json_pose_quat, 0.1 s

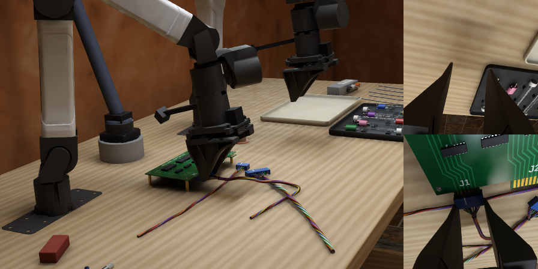R 274 -117 34, 18 0 -98, 7 100 1, 31. L 328 248 108, 12 5 -99, 6 100 6, 44. Camera 764 -1059 400, -45 85 -27, 89 45 -5
{"right": {"position": [0.274, -0.117, 0.034], "rotation": [0.092, 0.033, 0.995, 0.004], "gripper": 0.031}, "left": {"position": [0.328, 0.248, 0.108], "rotation": [0.057, 0.032, 0.997, 0.028], "gripper": 0.044}}

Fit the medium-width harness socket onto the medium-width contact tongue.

{"right": {"position": [0.270, -0.116, 0.034], "rotation": [0.087, 0.034, 0.996, -0.002], "gripper": 0.021}, "left": {"rotation": [0.057, 0.031, 0.998, 0.027]}}
